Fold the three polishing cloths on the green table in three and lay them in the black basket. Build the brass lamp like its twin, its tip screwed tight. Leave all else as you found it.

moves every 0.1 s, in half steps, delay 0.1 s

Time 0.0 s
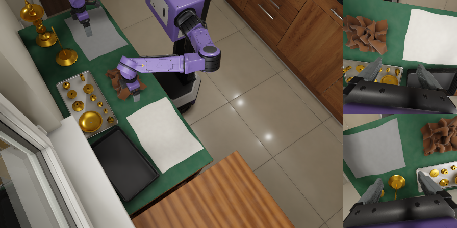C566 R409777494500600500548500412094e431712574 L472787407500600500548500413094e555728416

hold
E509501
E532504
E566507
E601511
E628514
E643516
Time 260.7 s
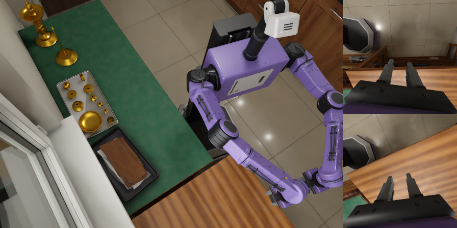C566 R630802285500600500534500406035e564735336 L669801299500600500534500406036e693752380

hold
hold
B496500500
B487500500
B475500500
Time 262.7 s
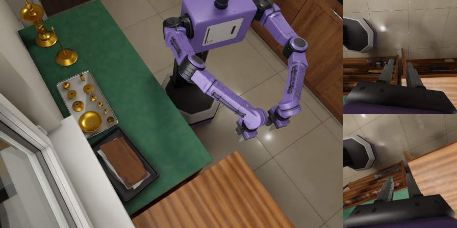C566 R602801358500600500534500406035e537735409 L641801373500600500533500406036e666752452

B501500492
B501500484
B500500475
R495498503 L495496503 B500500467
R496498501 L496498501 B500500459
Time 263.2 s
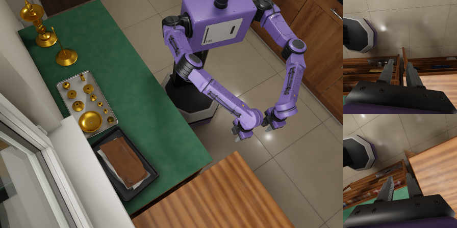C566 R596802357500600500530500405035e533735412 L636802370500600500530500405036e663752449

B500500451
R498500498 L498502498 B500500444
B500500438
L496498502 B500500432
R498500502 B500500427
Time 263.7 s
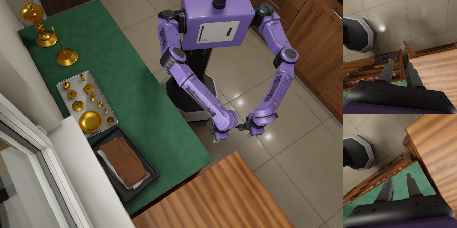C566 R568802356500600500513500401035e515735420 L609802361500600500513500401036e650752434

B500500422
R498500500 B500500418
B500500415
R498498502 L498498500 B500500413
B500500411
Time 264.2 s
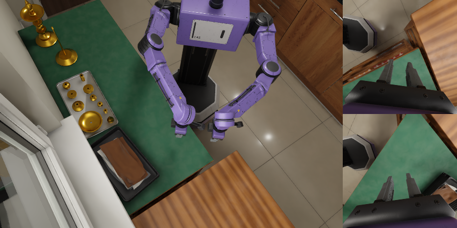C566 R524802363500600500485500401035e491735439 L566802357500600500485500401036e625752416

B500500409
B500500409
B500500411
B500500413
B500500415
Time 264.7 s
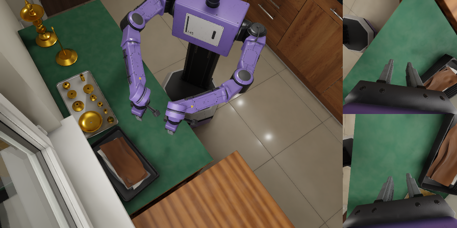C566 R479802385500600500455500410035e472735468 L517802367500600500455500411036e591752405

B500500418
B500500422
B500500427
L503500500 B500500433
B500500439
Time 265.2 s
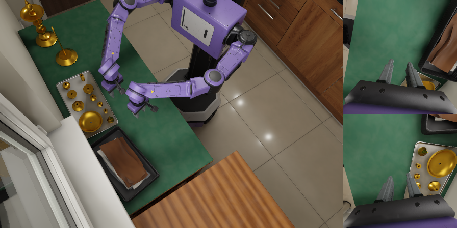C566 R447802416500600500432500427035e462735498 L477801388500600500432500427036e560752404

R501500498 B500500446
B500500452
R502500497 L501500498 B500500460
B500500468
L502500497 B500500476
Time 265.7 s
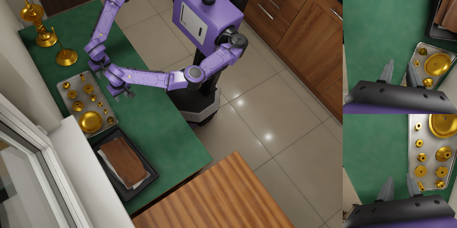C566 R431802441500600500420500440035e461735518 L456802408500600500420500440036e540752408

B500500484
R502500496 L504500497
B508500499
B523500501
B538500500
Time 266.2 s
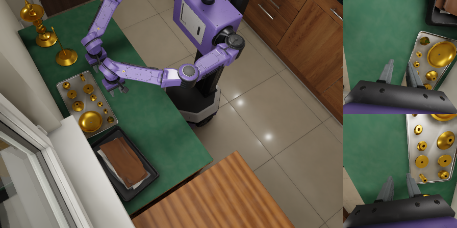C566 R427802448500600500417500444035e461735523 L451801413500600500417500444036e534752408

B544500500
B540500500
B528500500
hold
hold
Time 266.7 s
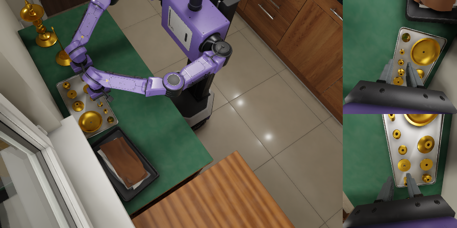C566 R410803436501600501417501444035e446735513 L434803402501600501417501445036e519752398

hold
R508492506
hold
hold
R496504498
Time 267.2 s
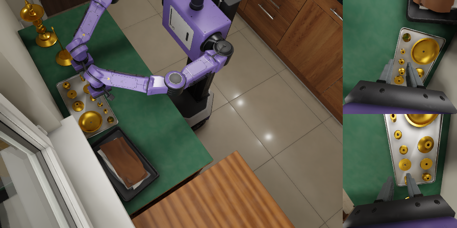C566 R412801437500600500417500444035e446735513 L435801403500600500417500445036e518752398

hold
hold
hold
hold
hold
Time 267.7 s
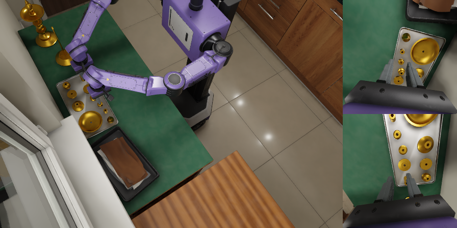C566 R412801437500600500417500444035e446735513 L435801403500600500417500445036e518752398

R500500500502492501500 L506496497502500501503
R500498500503484504504 L514490491504498505507
R498500499503474506500 L523486483510496507500
R497500496505468507503 L527484476511496508505
R497502496507462508500 L532482474513496509500
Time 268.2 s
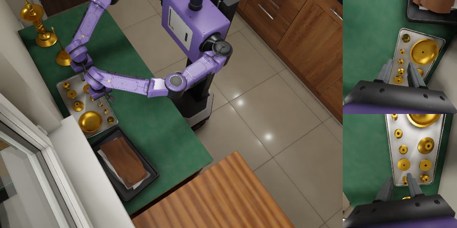C566 R411802437498600501421499438039e446735512 L436800401498600502417500444043e521752395

R496500498507462508500 L531480476513496509504
R496502498507462508500 L532480478513496509500
R495502497506462510505 L531480480514496508505
R496502495506460510500 L531480480514496508500e542508468
R496502495507460508503 L528480481513494509505
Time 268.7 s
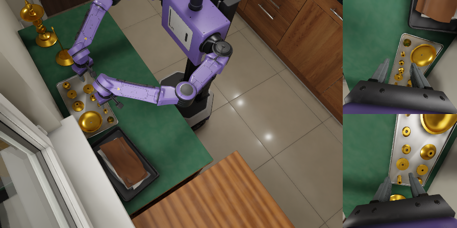C566 R410802436491599505442499418048e447734510 L443796396491599512419499441056e532751385

R497502494507462508500 L529480484513494509500
R495502493506462510503 L529478484515494510504
R495502493502462513500 L528478485515494510500
R494502494501462514503 L528478485516494513505
R493502492499464515500 L529478488515492515500
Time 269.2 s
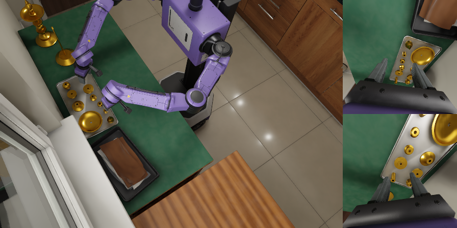C566 R409803435482598505469499405053e448734509 L449792392483596522422500438065e542753379

R493504492499464515503 L531476489515492515504
R492504489499462515500 L531476489516492513500
R492504489500462513503 L530476491516492513505
R493504487500462513500 L528474490518492514500
R493506487499464515503e494498506 L529474493517492516504e552516487
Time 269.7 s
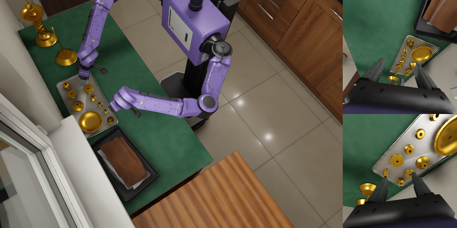C566 R408803433471596498498497400062e447732512 L456787390471591531426499433079e554754374

R494506486499464515500e496494512 L527474492517492516500
R493506487499464515503 L528478494516492513504
R492504485499462515500 L525478495516492513500
R492506485499462515500 L522478496516492513503
R493506483497462514500 L522478498515492515500
